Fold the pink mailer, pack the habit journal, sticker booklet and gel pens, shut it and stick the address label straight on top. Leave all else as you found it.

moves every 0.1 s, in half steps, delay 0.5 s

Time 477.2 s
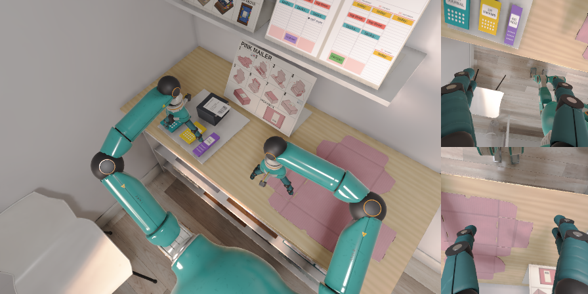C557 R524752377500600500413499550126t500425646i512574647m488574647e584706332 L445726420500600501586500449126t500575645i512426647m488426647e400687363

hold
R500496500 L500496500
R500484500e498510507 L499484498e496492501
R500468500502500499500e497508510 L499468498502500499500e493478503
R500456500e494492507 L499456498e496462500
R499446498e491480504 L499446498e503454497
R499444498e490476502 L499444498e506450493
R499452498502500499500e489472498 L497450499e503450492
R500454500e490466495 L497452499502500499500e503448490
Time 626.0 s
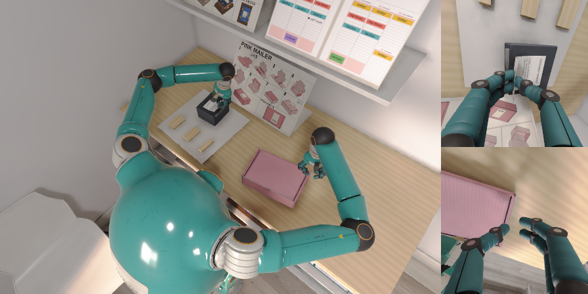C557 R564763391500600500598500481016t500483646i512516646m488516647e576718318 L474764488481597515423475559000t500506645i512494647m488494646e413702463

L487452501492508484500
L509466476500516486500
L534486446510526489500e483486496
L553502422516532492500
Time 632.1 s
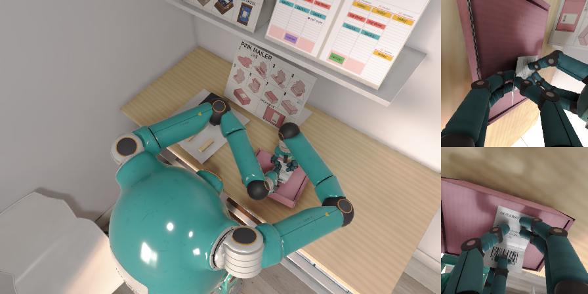C557 R540775406500600500598500481015t500483645i512516646m488516647e569724337 L531772392534576555539435565000t500506645i512495647m488493646e480703422

Rt500499501i500500501 Lt500492496i500508496m500505498
Rm500501500 Lt500499500i500501500m500501500
Lt500501500i500499500m500498500
Rt500498501 Lt500503500i500497500m500497500
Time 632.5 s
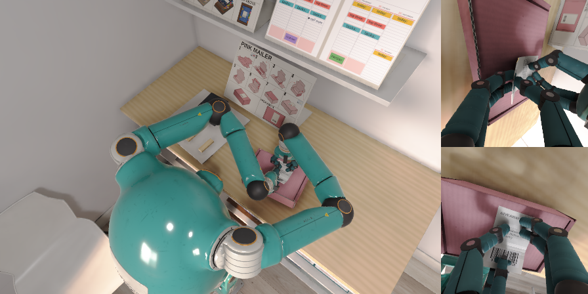C557 R540776406500600501598500481015t500483645i512516646m488515646e568724337 L531772392534576555539435565000t500506645i512495647m488493646e480703422

Lt500504499i500497499m500496499
Lt500508500i500492499m500492500
Lm500491500
Li500495500m500491501
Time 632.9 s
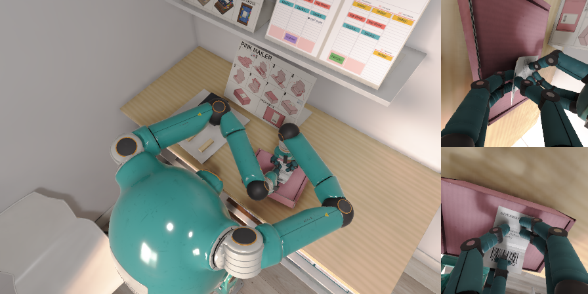C557 R540775406500600501598500481015t500483645i512516646m488516647e569724337 L531772392534576555539435565000t500507646i512493648m488493646e480703422

Ri500501501 Li500499500m500493501
Lm500494501
L497498495498500501500
Rt500498501 L495494489495500503500
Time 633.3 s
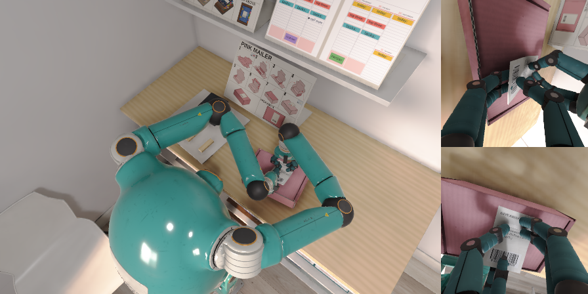C557 R540775406500600501598500481015t500483645i512516646m488516647e569724337 L531772392534576555539435565008t500513645i512488647m488488646e480703422

L492492484492502505500i500502499
Rt500498501 L489492483492502505500m500502500
L490492485492500505500m500505500
Ri500503501 L490492485492498505500m500506500
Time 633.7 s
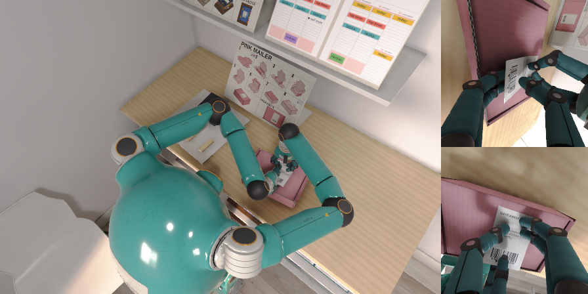C557 R540775406500600501598500481016t500483645i512516646m488516647e569724337 L531772392533576555539435565015t500516646i512484647m488483647e480703422

L494492490493500504500i500499500
L497496495497500502500i500498500
hold
Ri500503501
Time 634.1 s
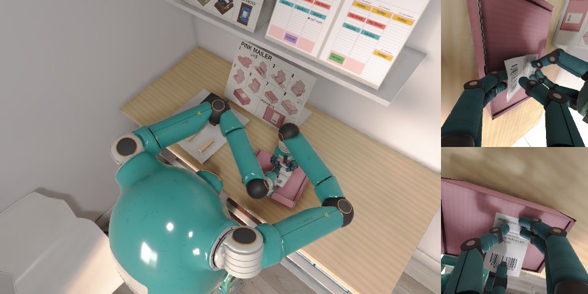C557 R540776407500600501598500481015t500483645i512515646m488516646e569724337 L529771389531580551542440568015t500516646i512487647m488481647e479703423

Li500497500
R500500500500500500500
hold
Rt500498501i500503501
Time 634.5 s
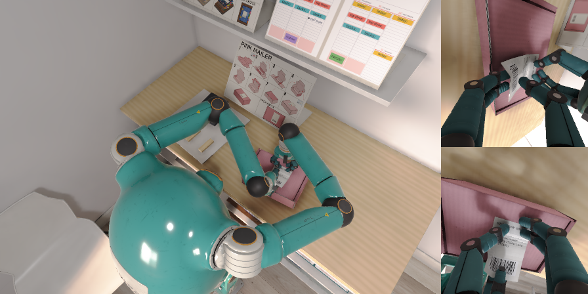C557 R540776407500600501598500481015t500483645i512515646m488516646e569724337 L528770388530583548543444571012t500516646i512487647m488485647e479703424

hold
R500500500 Li500501500
Li500501500
Ri500501500
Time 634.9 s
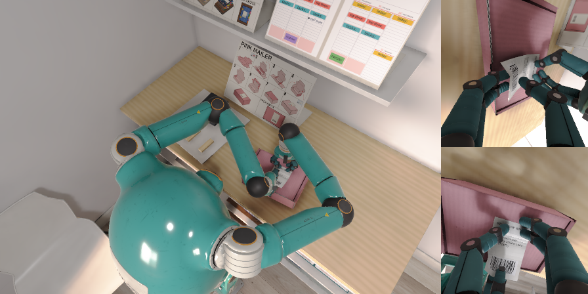C557 R540775407500600501598500481017t500482646i512516647m488516646e569724337 L528770387529583548543444571013t500516646i512485647m488486647e479703424

Rt500500499i500500501
Rt500498500i500501500m500502500 L496500505
Rt500499499i500501499 L483498525493500497500
L469498545490500495500
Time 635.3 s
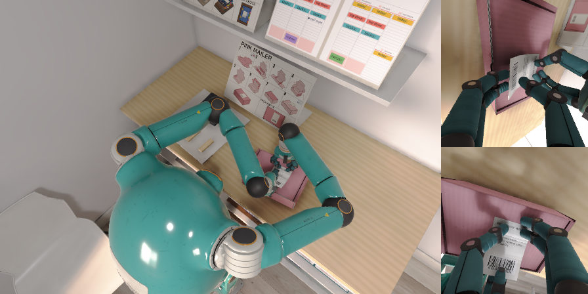C557 R540775407500600501598500481018t500482646i512518647m488516646e569724337 L528770387529583548543444571013t500516646i512485647m488486647e479703423

Ri500500499 L459500556487498494500
L454504555484496493500
L452508556480496494500
L455514552480496494500
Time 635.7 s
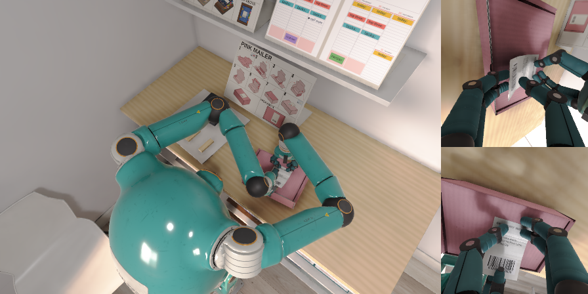C557 R540775406500600501598500481020t500481646i512518647m488517646e569724337 L527769388530583548543444571013t500516646i512485647m488486647e479702424

R499506498 L468518536488498496500
R500508496 L483520518494500499500
R497508492 L493516507
R495506489 L496512505500502500500
